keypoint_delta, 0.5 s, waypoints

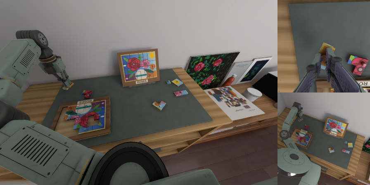R -451 380 434, -1 100 1, 98 1 17, 9. Base. Camera 465, 0 73 68, 100 0 0

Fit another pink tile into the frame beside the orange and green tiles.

R528501379514501492490501502 B499500500
